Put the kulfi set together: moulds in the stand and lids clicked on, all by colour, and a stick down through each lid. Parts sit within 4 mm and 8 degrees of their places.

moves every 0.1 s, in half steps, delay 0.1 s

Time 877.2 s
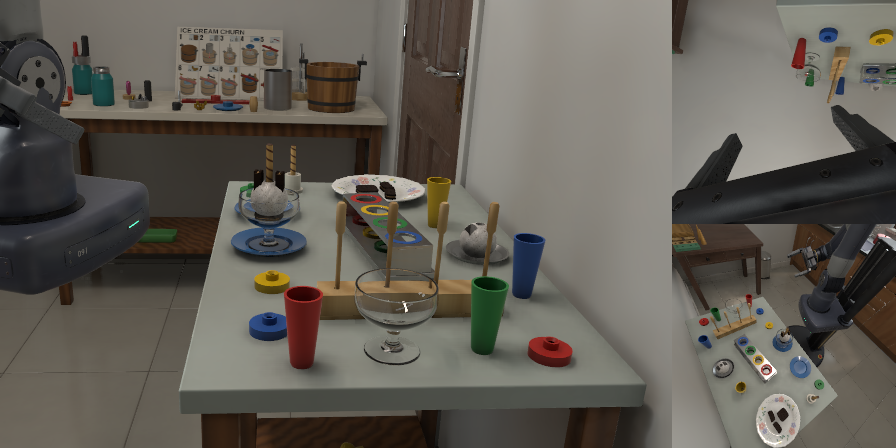C519 R428535420590539480502543590110e395440472

hold
R504494501496496501500
R511486501489488505495
R520486503482482509500
R530492502479478513497
R536498502477474513500
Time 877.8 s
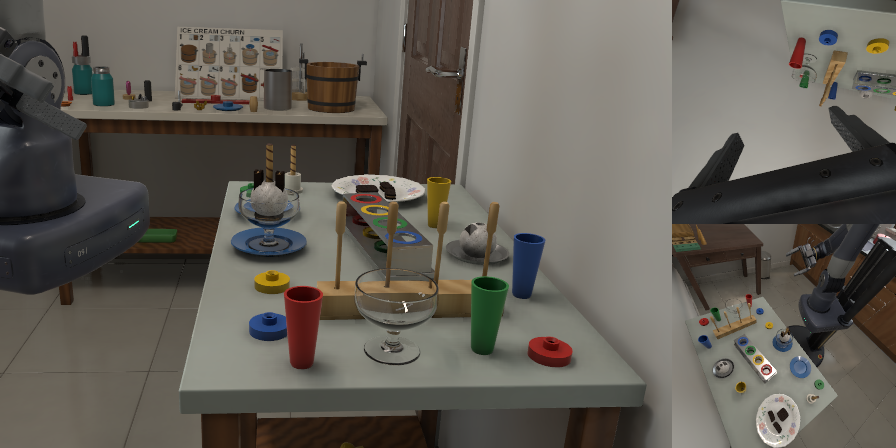C519 R432532420589542485490552585102e396440476

R538502501474474512497
R538506501474474512500
R536510502475474514497
R536510502475474514500
R536512502477474513497
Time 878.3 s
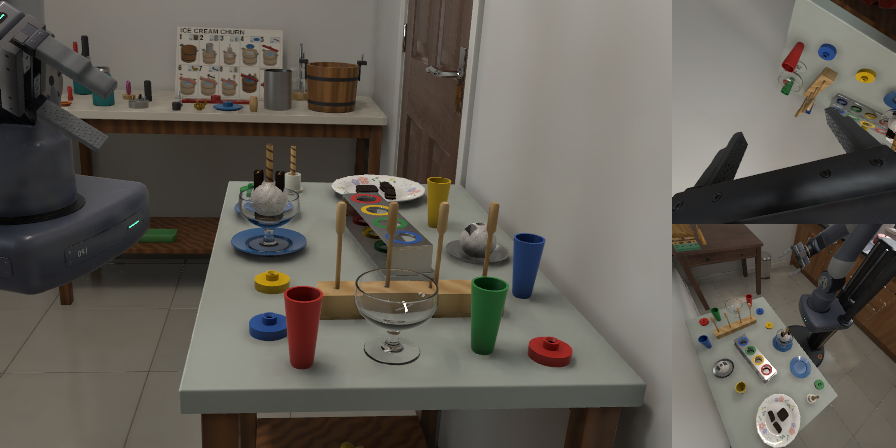C519 R442534421586551496463567565096e394441479

R535512500476476511500
R535514500474476512500
R536514502475474514500
R534514501475474514495
R534516501474474512500
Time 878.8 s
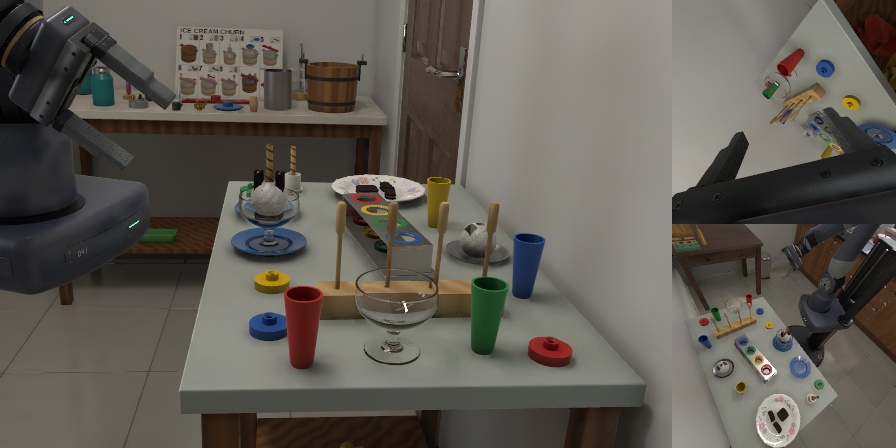C519 R452538421579562503441573536089e392440476

R535516498476474511497
R533516499477474513500
R533516499475476514497
R533516499475476514500
R533516499476474511497
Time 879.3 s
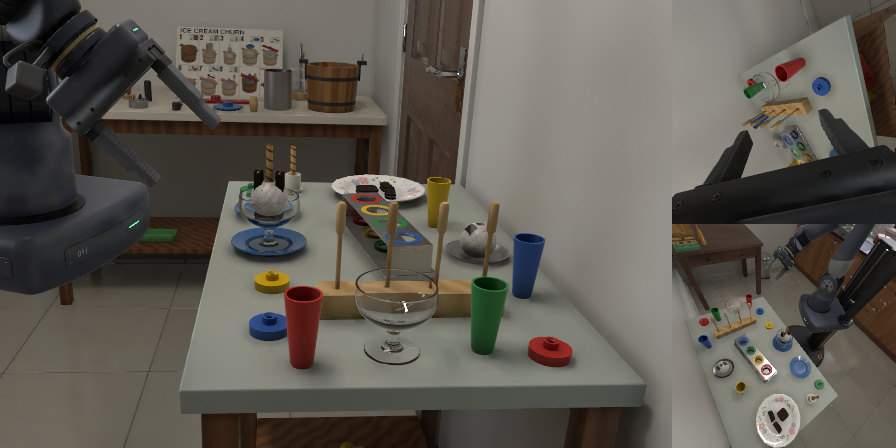C519 R462542421569572505428569503082e393440471

R533518499476474511500
R531518499475474514497
R530518497475474514500
R532518497475474514497
R532518497476474511500
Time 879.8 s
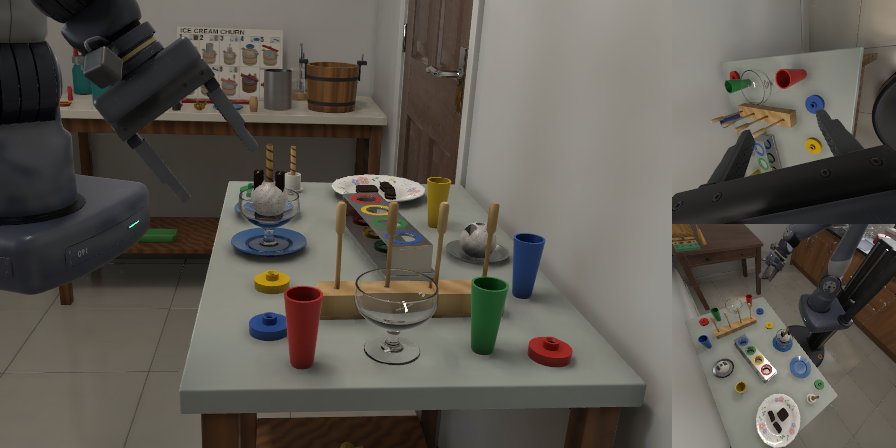C519 R471547420558582503423556469073e398440465

R530518497476474511497
R530520495475474514500
R532520495475474514497
R530520495476474511500
R530522495476474511497
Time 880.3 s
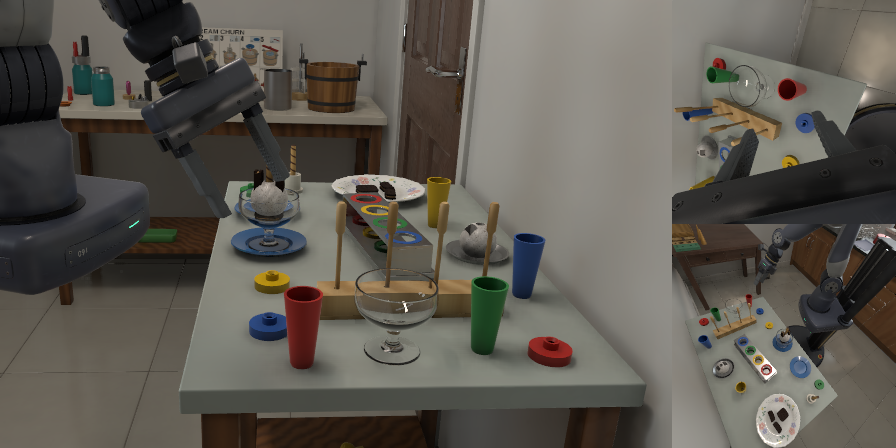C519 R480553419547588496429535439067e405441460

R530524495475474514500
R529522493475476514497
R527522492476476511500
R523524493476476511500
R517522495480480510500
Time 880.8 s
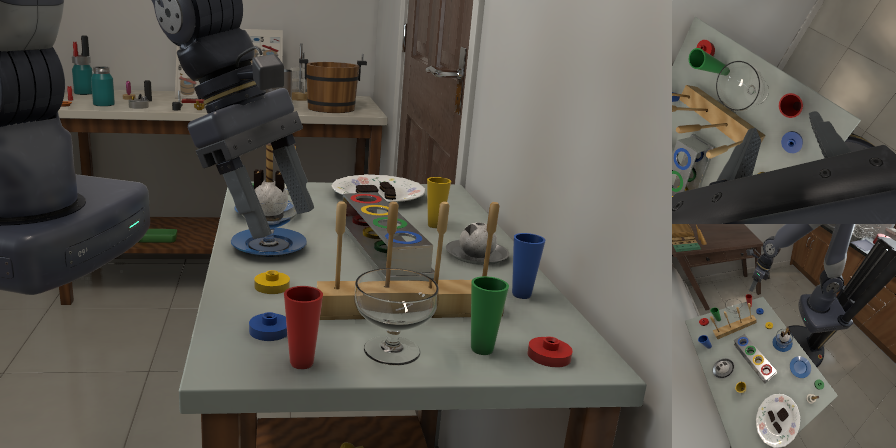C519 R488559417538591485444510418061e415444456

R512518497485484506500
R503510497
R499502498498498501500
hold
R500500500
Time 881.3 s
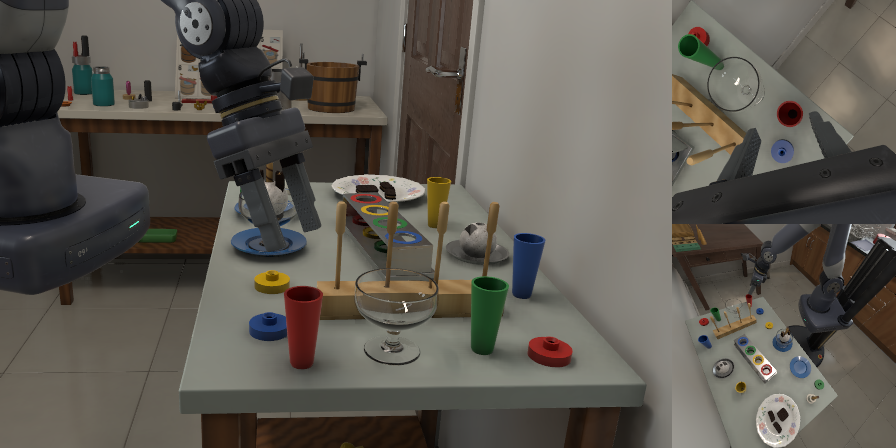C519 R490563416536591480452500412061e421445455

hold
R501514496
R501538489
R502548487
R505542488
R502526493
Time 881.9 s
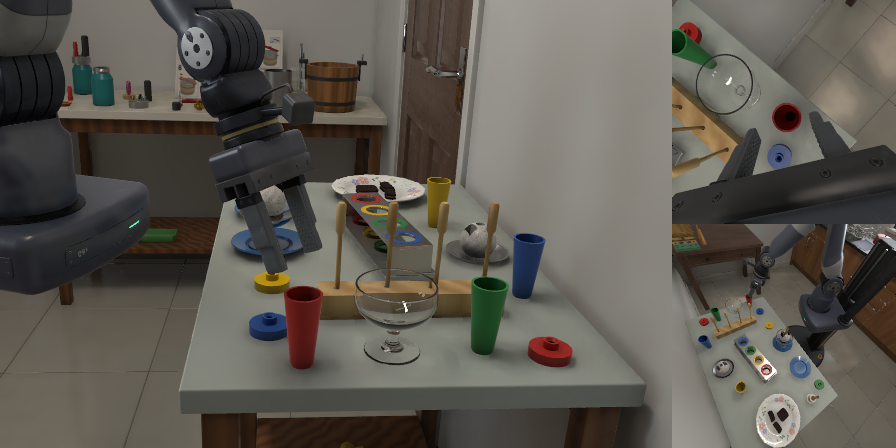C519 R491570415536591481452500412061e426448451

R499510496
hold
hold
hold
R500500500
R502504499
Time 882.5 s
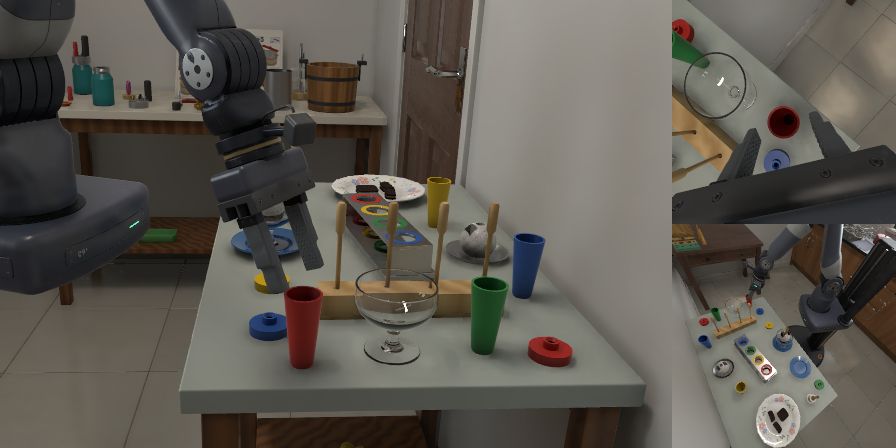C519 R492573414536591481452500412061e429450449

R509522495
R514540492500500500494
R516542491
R513532494500500500494
R505516496500500500494
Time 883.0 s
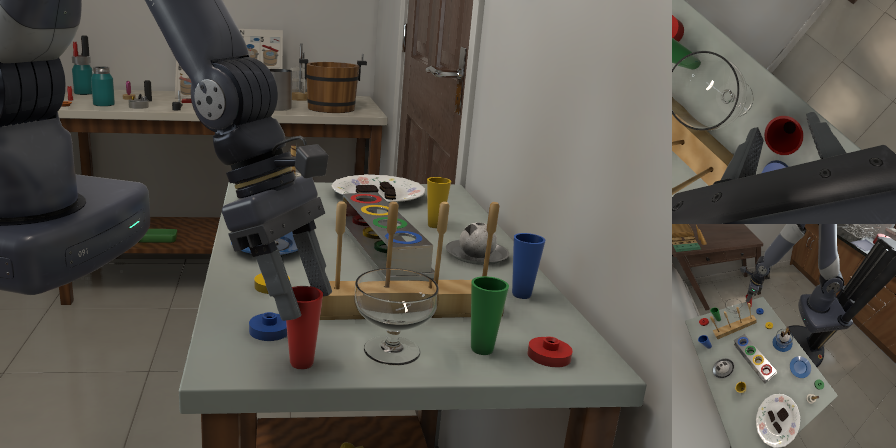C519 R495581412535591481452500412052e436454445

R500502500500500500494
R498498501500500500494
R498498501500500500494
R498500499500500500494
hold
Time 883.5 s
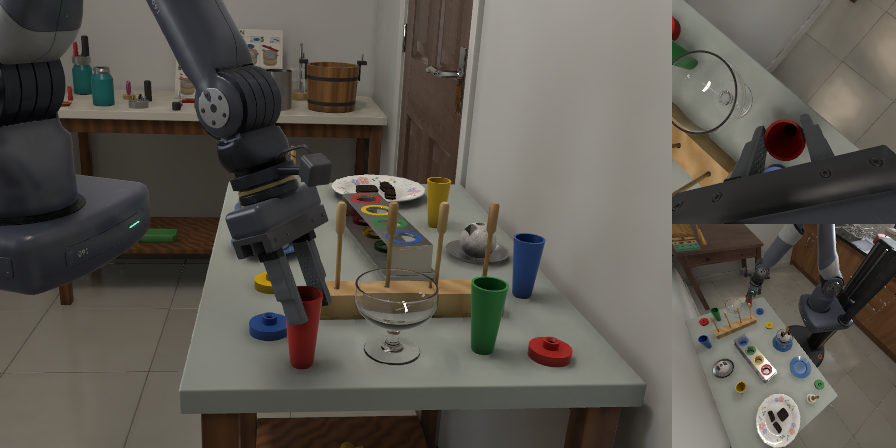C519 R495582412535592481452500412040e438455444

R498492501500500500494
R499468502500496500500
R500438508500490500500
R498416521500484500500
R496406537500480500500
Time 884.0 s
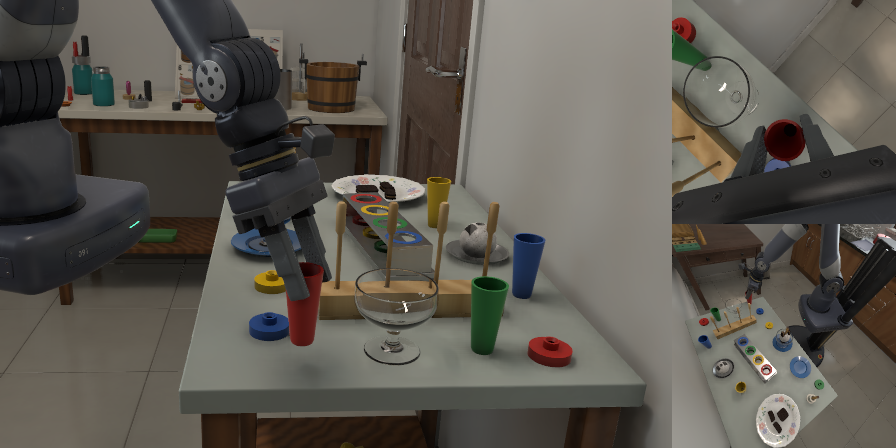C519 R495573413536592482456500410040e433452447

R495410556500480500500
R495420574500480500500
R494436587500478500500
R495450595502478499500
R498464601502480499500
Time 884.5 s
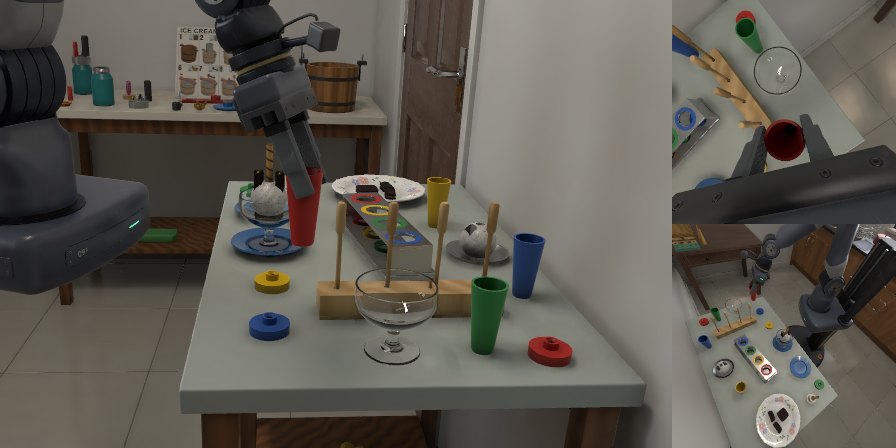C519 R494551432539591489475499403040e414443461

R500474606502478499500
R504484607502478499500
R509490608502480499500
R512494611500478500500
R516500610500478500500
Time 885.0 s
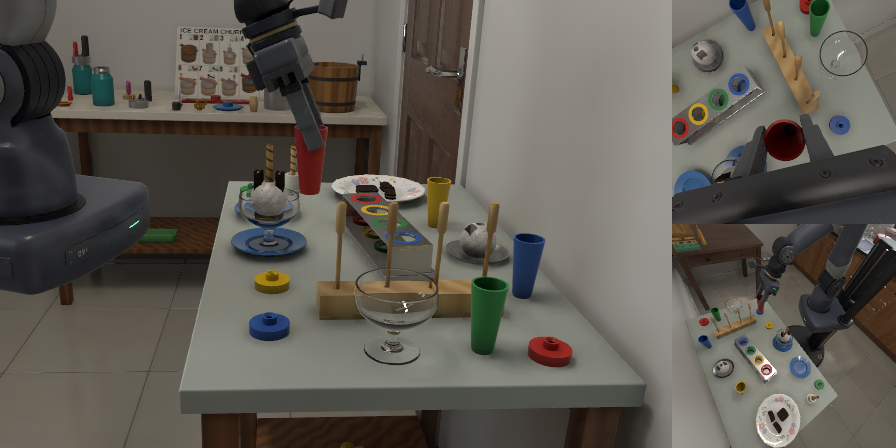C519 R496546461541591497494499400040e405441468

R521506608502478501500
R525512607502478501500
R529516606502480499500
R530520604502480499500
R534522601502478499500
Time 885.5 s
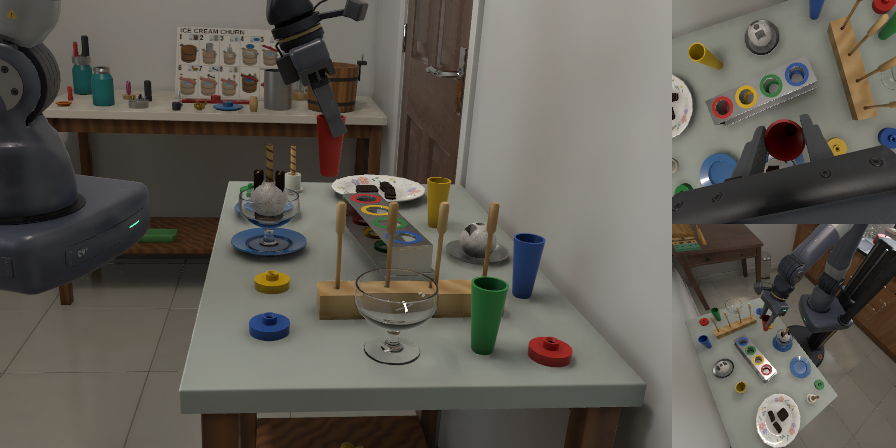C519 R503548491540592505514499401040e412442473

R538526601502478499500
R541530598502480499500
R542534594500480500500
R541540588500478500500
R535542575502480499500
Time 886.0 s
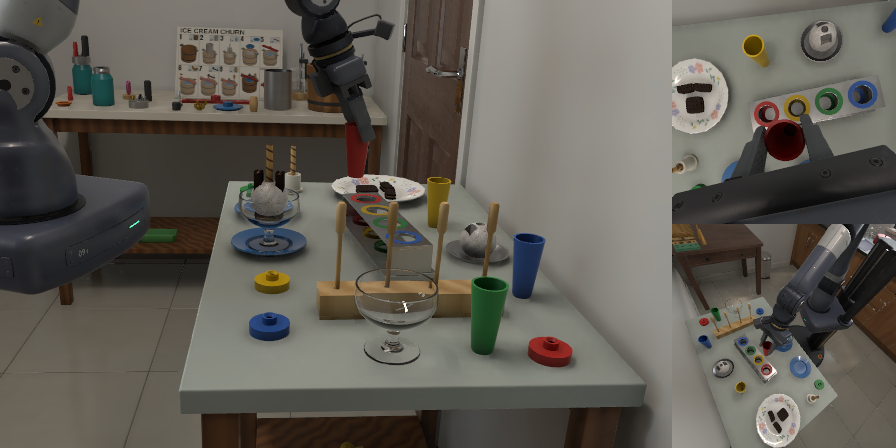C519 R514556518538592513533499406040e429448484

R525540551502486499500
R514532527501492498500
R505516511501496498500
hold
hold
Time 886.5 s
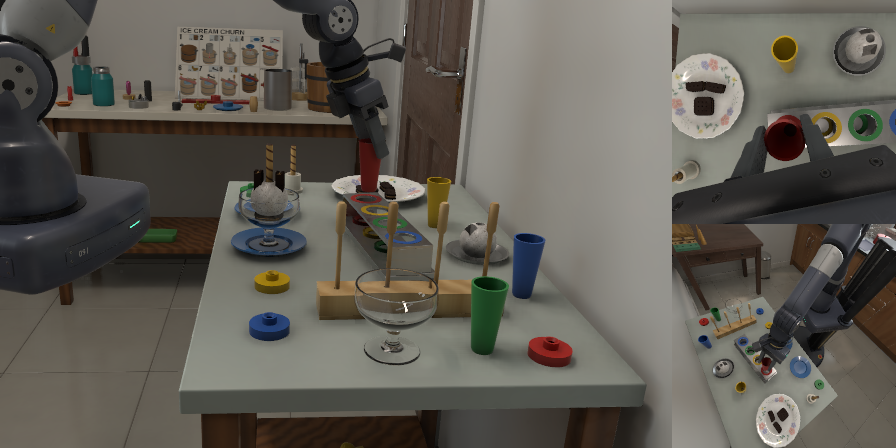C519 R519564528537591517542500409040e439455491

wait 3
R497498497
hold
hold
R499500498
R495508504
R492520507
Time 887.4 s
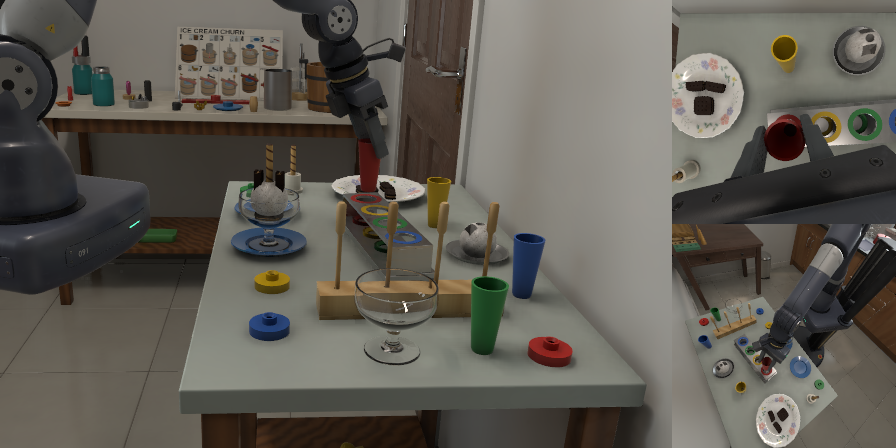C519 R519564528537591517542500409040e439455491

R493538504
R496548499
R498546499
R499536498
R499524498
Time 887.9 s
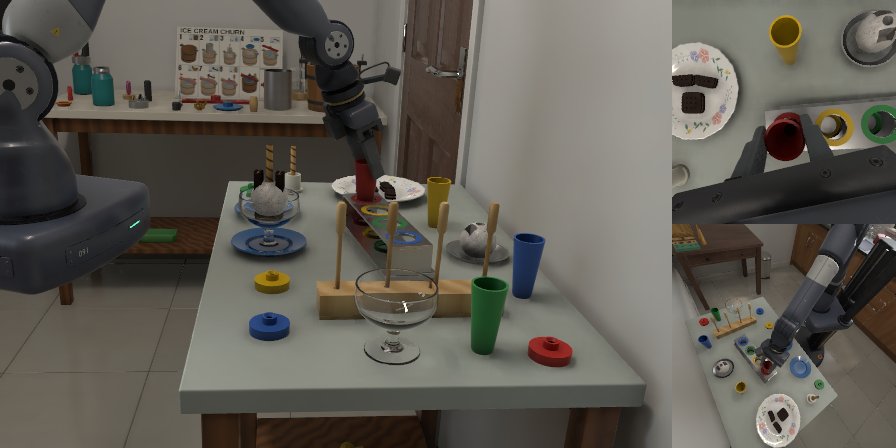C519 R518574529537591517542500409040e444459494

R497514497
R497506497
hold
hold
hold
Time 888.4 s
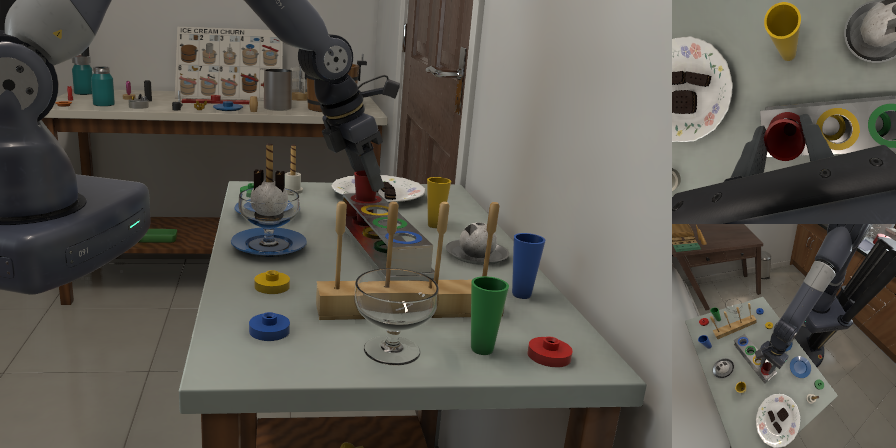C519 R518579529537591517542500409040e446461495

R498500499500500500512
hold
hold
hold
hold
hold
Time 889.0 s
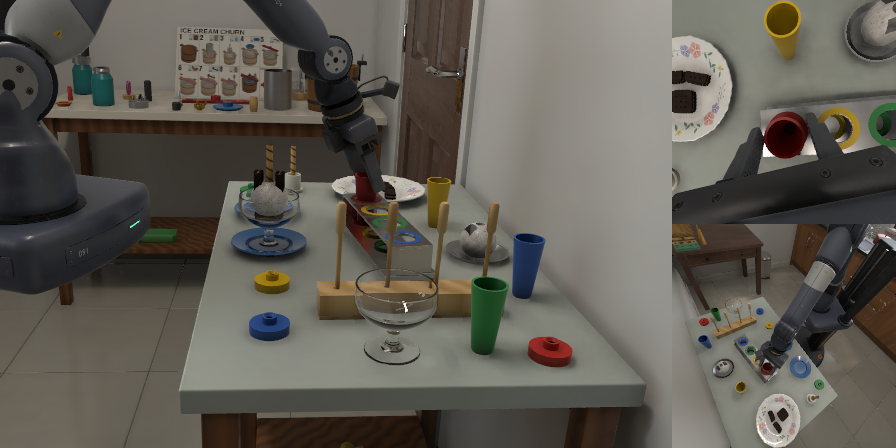C519 R517579529537591517542500409052e446461495

hold
hold
hold
hold
hold
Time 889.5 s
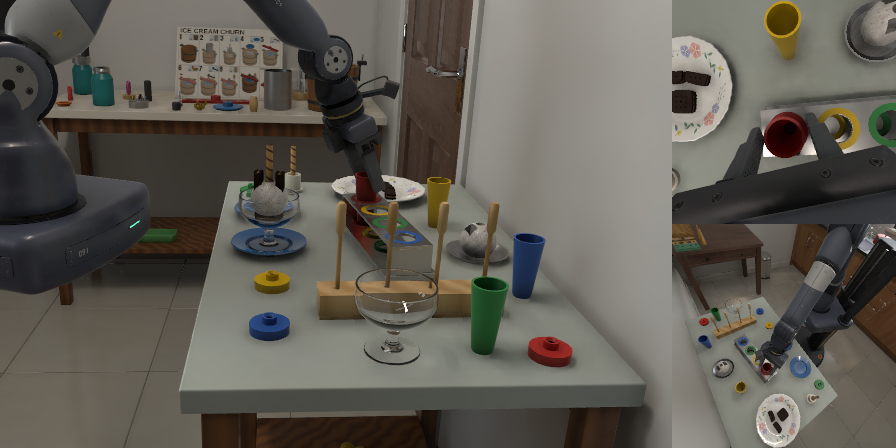C519 R517579529537591517542500409052e446461495

R494468495
R491438490500502500505
R493416471500508500500
R500412450500512500504
R508420429500512500500
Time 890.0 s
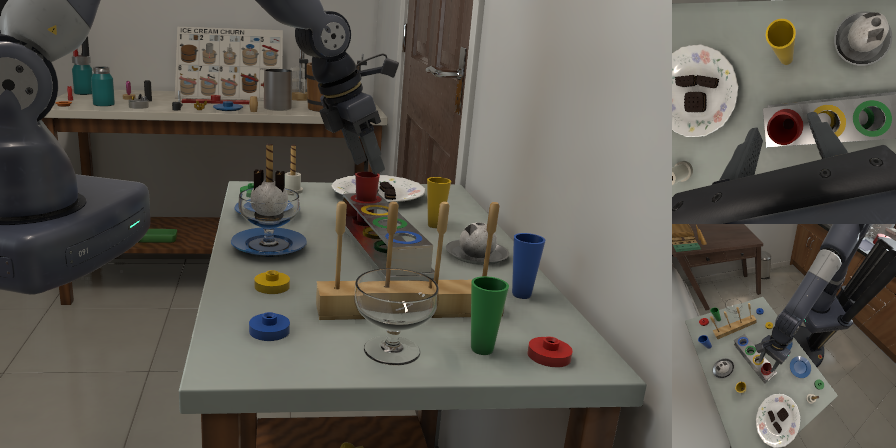C519 R516568526537591516540500408057e439455491

R514436413500514500500
R519448401499514498500
R519458394499514498500
R521468394500514500500
R522474391500514500500
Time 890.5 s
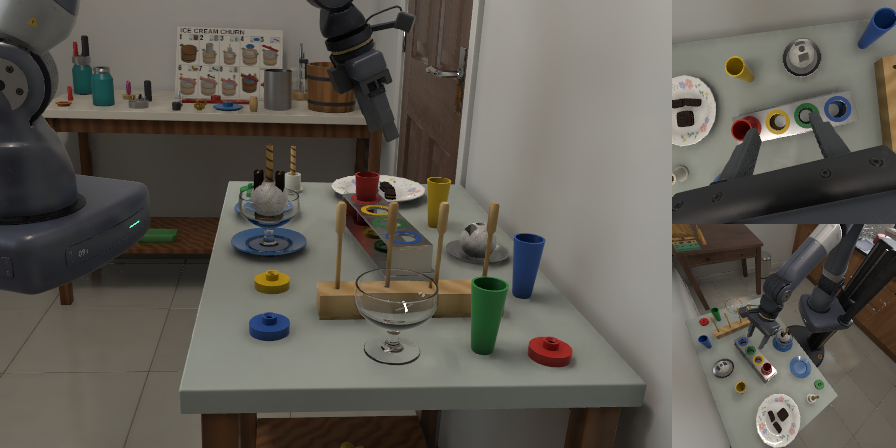C519 R520551502540591511528500404060e430448478

R524482391499514498500
R526486390499514498500
R526494390499514498500
R526500390499514498500
R528504390499514498500
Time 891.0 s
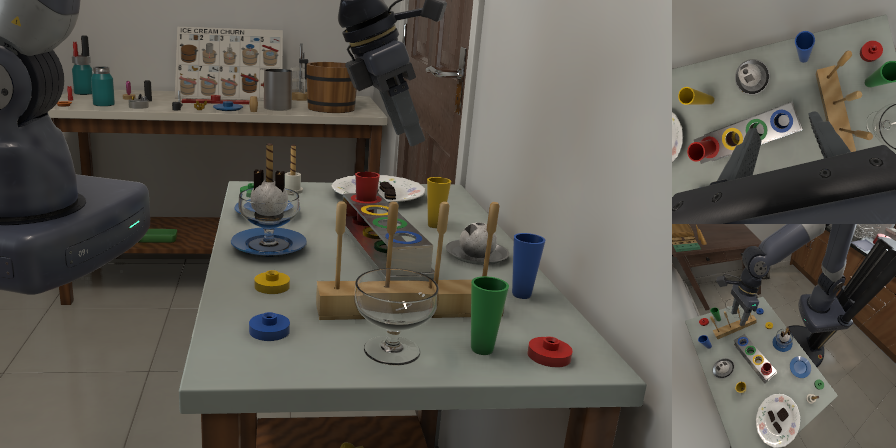C519 R527546472542591506515500401060e431448469

R530512391500514500500
R532522395500514500500
R531530399499516498500
R530540404499516498500
R532552409499514498500
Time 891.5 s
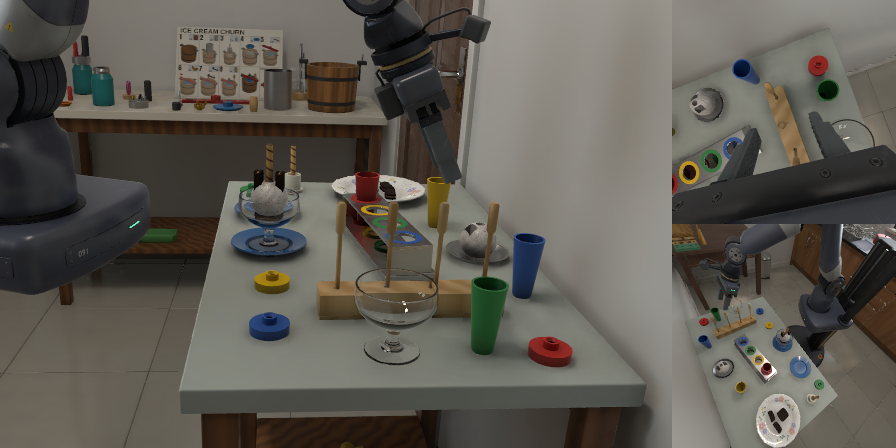C519 R535551442543590501501500400060e440453458

R532568426498514499500
R528574446498512499500
R518562470499510498500
R511546486499508498500
R503524497
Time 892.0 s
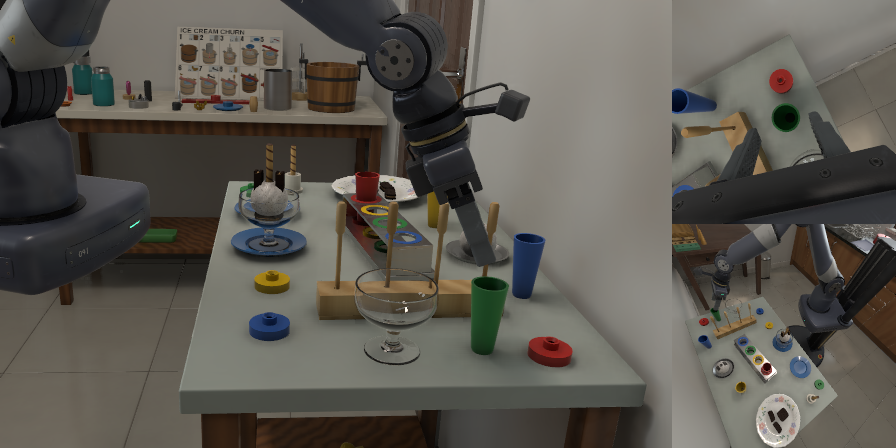C519 R543568424543590496490500401060e453465449

R500506500
R498498501
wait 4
R498498501
hold
hold
R506520500
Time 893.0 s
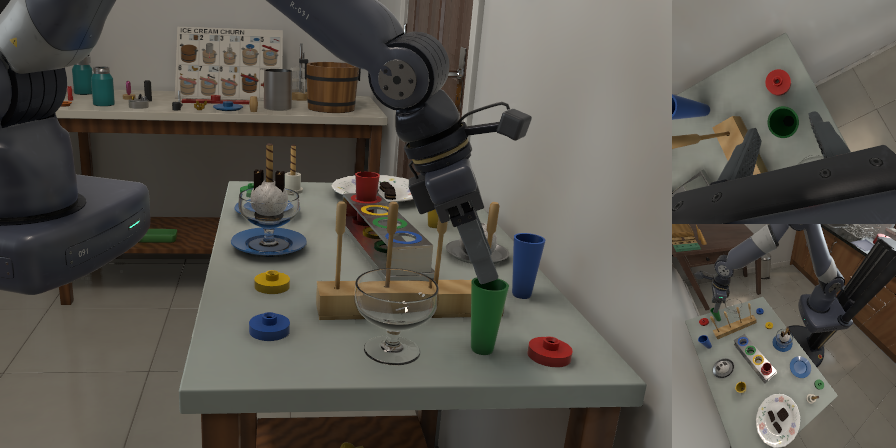C519 R544572424543590494488500401060e455467449

R517544501500500500494
R521548500
R516536499500500500494
R508518500500500500494
R500506500500500500494
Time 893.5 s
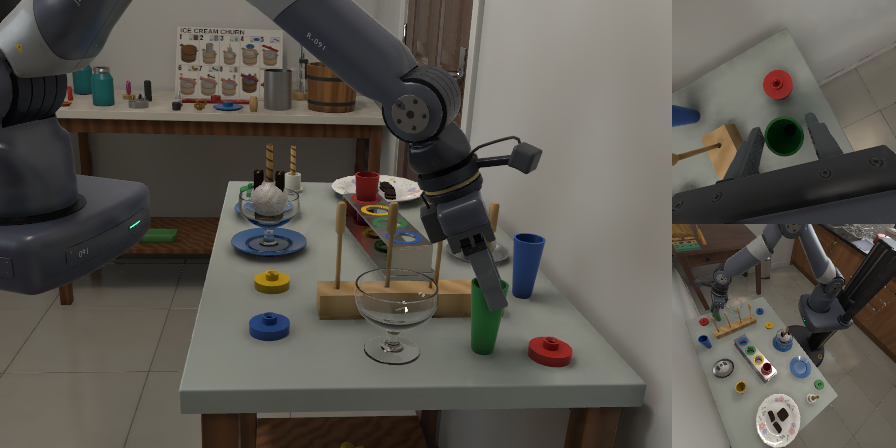C519 R548581424543590495488500401052e461474447

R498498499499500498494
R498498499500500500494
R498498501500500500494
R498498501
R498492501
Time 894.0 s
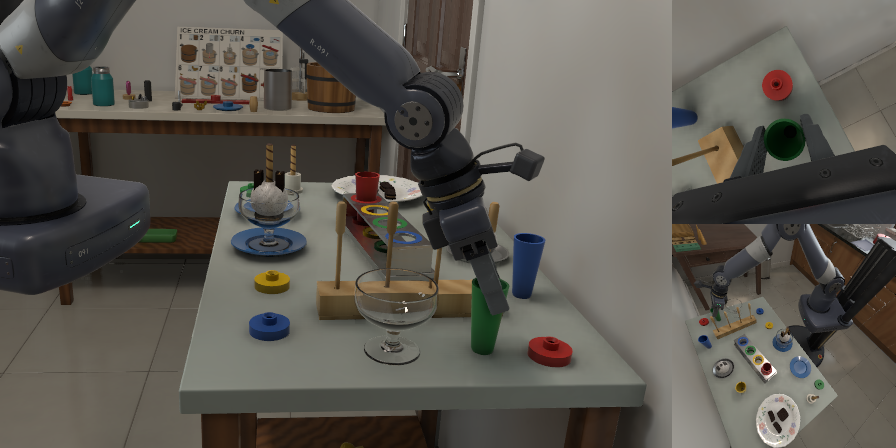C519 R548582424543590494488500401041e462474447

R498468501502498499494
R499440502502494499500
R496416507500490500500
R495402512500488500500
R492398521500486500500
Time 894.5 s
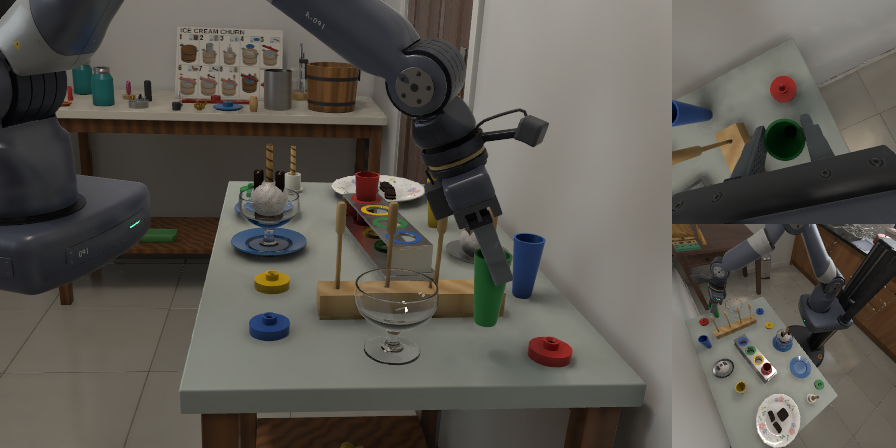C519 R548571424544590497492500400041e457469449

R489400533500486500504
R485408548500488500500
R480418560500486500504
R474436574500486500500
R470452588500486500500
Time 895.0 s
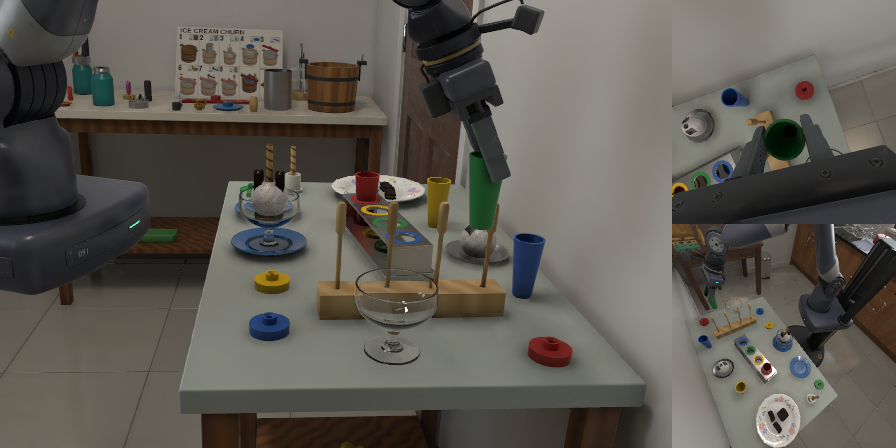C519 R545545435544590502505500400040e445457455

R468472597500486500500
R467492599502488499500
R466510598502488501500
R466520596501486502500
R468530595500486500500
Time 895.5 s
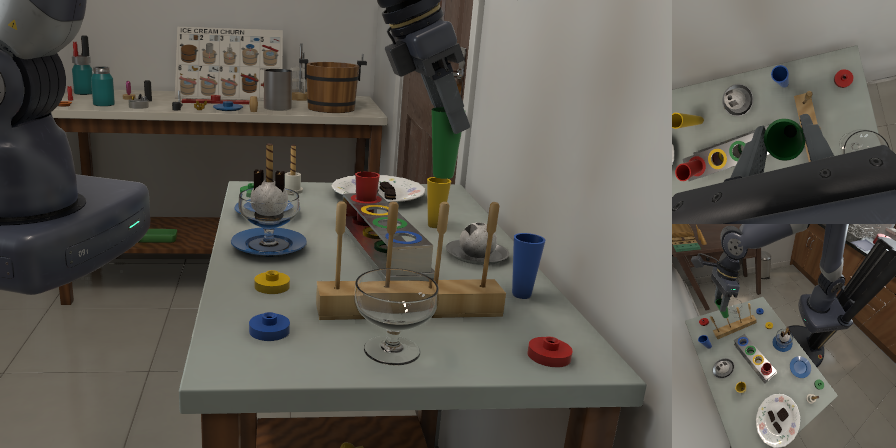C519 R537539462543590507517500401040e436450465

R469540593500486500500
R470548588502486499500
R470552584502486499500
R475558576500488500500
R477560565500488500500
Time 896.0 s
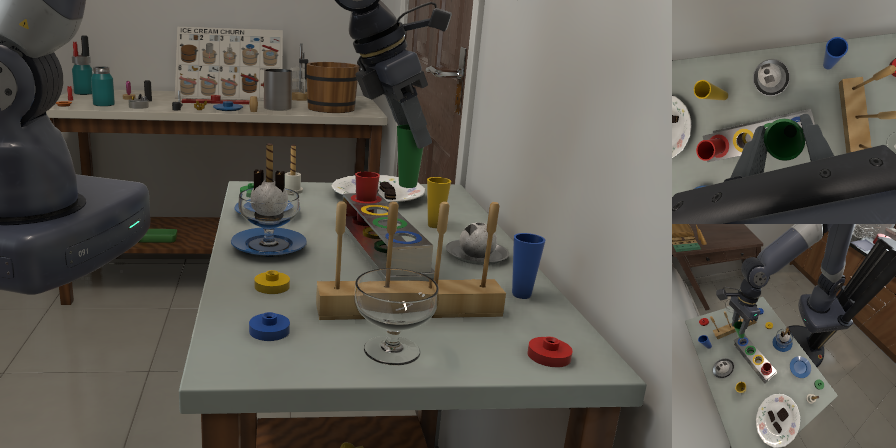C519 R529551487542590513530500405040e435450473

R483550542502490499500
R489538520502494499500
R496520507
R498504501
hold
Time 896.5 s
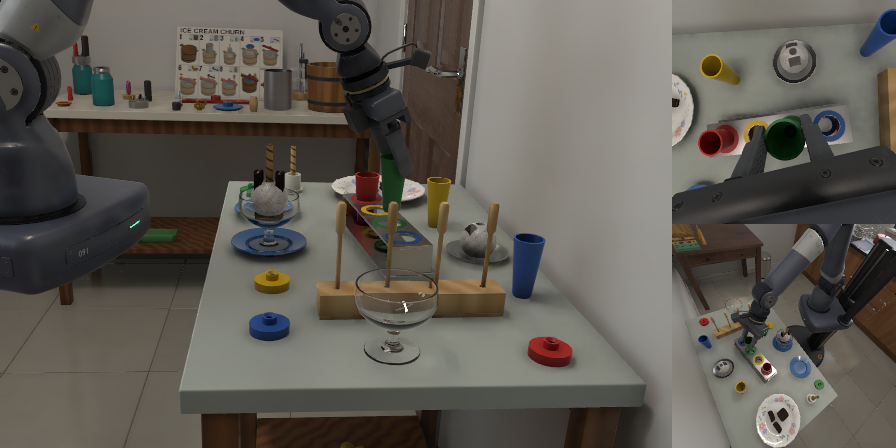C519 R526563498541590516537500407040e441453478

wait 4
R499498496
hold
hold
hold
R496512499
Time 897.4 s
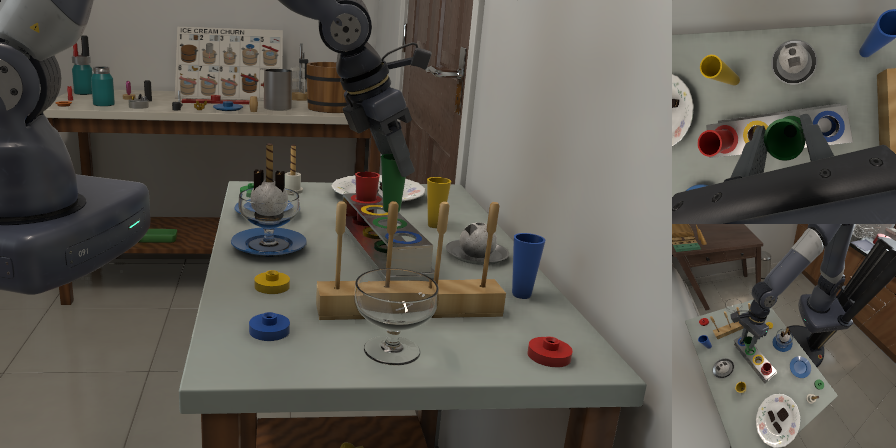C519 R526563497541590516537500407040e441453478

R493528498
R495542497
R497550497
R499546498
R498536499
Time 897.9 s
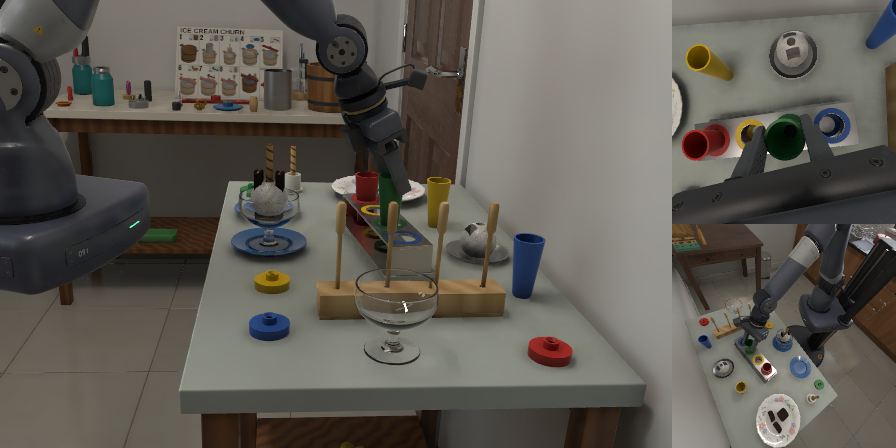C519 R525572497541590516537500407040e445457478

R498526499
R498514499
R498506499
hold
hold
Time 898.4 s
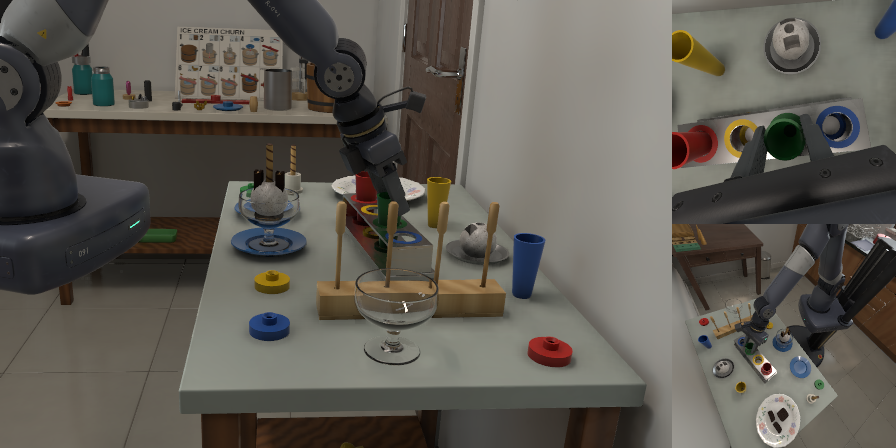C519 R525579497541590516537500407040e450460479

R498498499498500501512
hold
hold
hold
hold
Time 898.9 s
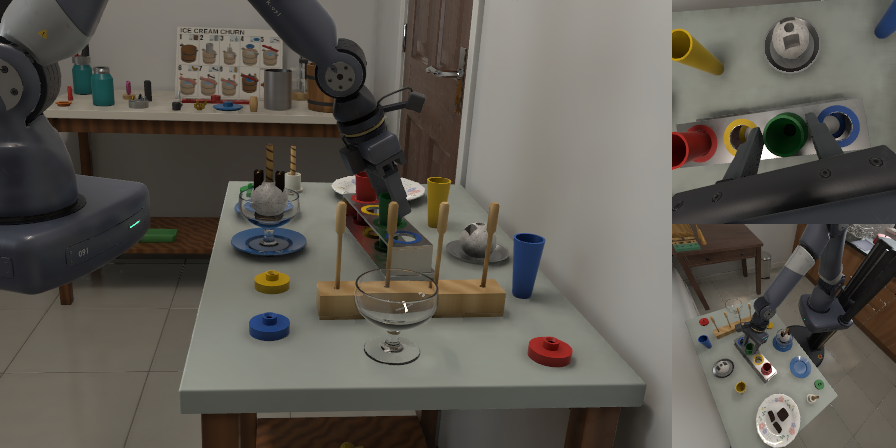C519 R525579497540590516537500407052e449460479

hold
hold
hold
R493474496
R491450498502500499503
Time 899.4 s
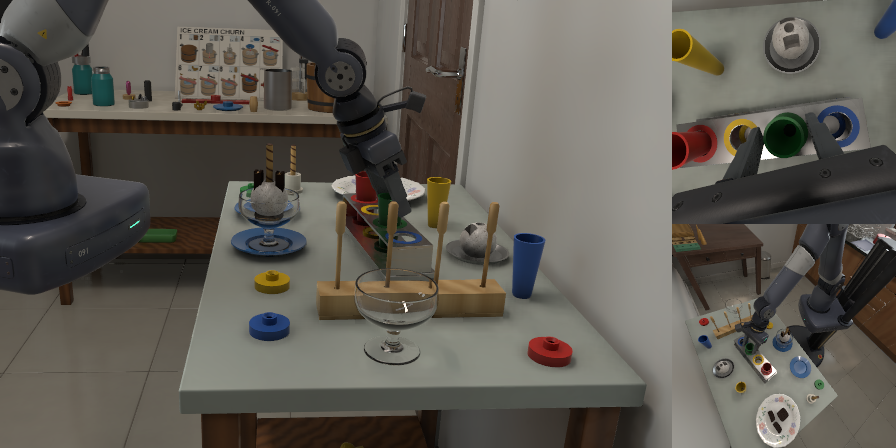C519 R525579497540590516537500407052e449460479

R502444522
R521452550500498500505
R535470571
R544490579
R550502583
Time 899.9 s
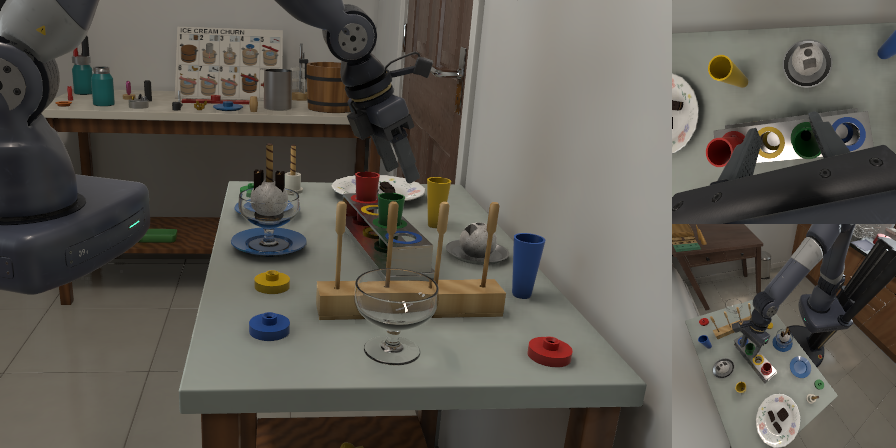C519 R529567507541590516538500407060e445457482

R550508583
R547514576
R542516565501498498500
R531516549
R521512529
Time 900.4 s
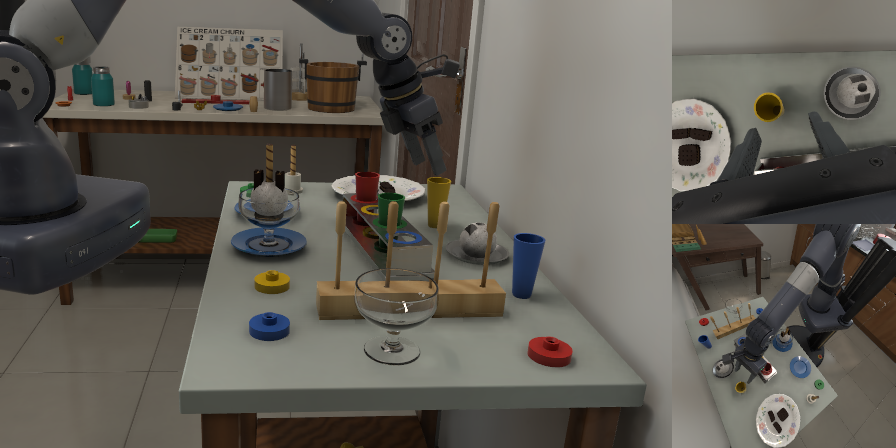C519 R543570528541590516538500407060e455468493

R508506514
hold
hold
hold
R507522504
